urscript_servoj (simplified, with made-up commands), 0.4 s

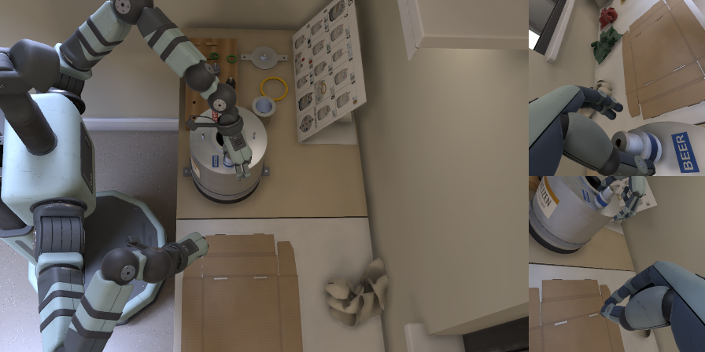R joints 159 78 67 133 78 -26 -60, 360 -265 1048, 0 0 -100, 83 56 0, 0, tips 13 37 104, 14 46 105, 5 37 57, -8 35 50. L joints 137 15 53 96 22 -29 -56, 489 -37 1016, -1 1 -100, -39 92 1, 64, tips 15 1 104, 20 -76 106, 6 -75 105, -8 -34 56. Torso joints 654. Base. Camera 372 -599 2264, 14 38 -91, 99 -14 9
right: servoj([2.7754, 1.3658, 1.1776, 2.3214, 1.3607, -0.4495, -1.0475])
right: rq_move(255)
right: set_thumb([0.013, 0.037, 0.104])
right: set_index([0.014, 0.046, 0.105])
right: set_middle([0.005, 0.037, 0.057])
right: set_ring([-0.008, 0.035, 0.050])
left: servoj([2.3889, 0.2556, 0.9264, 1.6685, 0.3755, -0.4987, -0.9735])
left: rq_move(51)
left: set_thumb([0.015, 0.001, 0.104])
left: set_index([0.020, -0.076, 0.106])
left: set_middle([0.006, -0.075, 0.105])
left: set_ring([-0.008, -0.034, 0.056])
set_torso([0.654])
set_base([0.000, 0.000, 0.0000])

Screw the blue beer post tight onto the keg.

right: servoj([2.7762, 1.3699, 1.1774, 2.3206, 1.3633, -0.4500, -1.0518])
right: rq_move(254)
right: set_thumb([0.013, 0.039, 0.103])
right: set_index([0.014, 0.044, 0.104])
left: servoj([2.3548, 0.1906, 0.9276, 1.5685, 0.3677, -0.5272, -0.9740])
left: rq_move(99)
left: set_thumb([0.012, -0.006, 0.104])
left: set_middle([0.005, -0.075, 0.106])
set_base([0.000, 0.000, -0.0003])
